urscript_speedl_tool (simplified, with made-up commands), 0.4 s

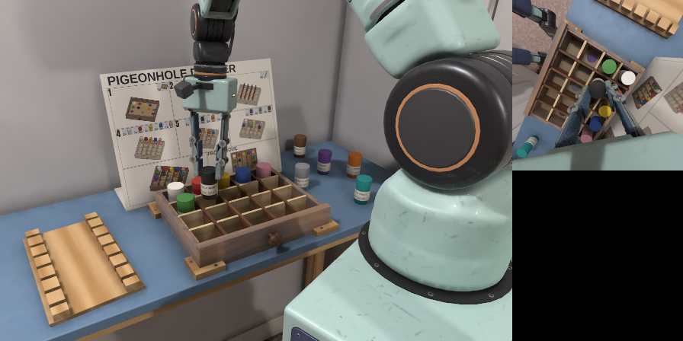R -91 362 750, -3 99 -13, -97 0 25, 34. Camera 489, 1 44 90, 100 -2 0

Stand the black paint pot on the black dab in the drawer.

speedl(in_tool([-0.009, -0.001, 0.055, 0.00, 0.00, 0.00]), a=5)
rq_move(253)
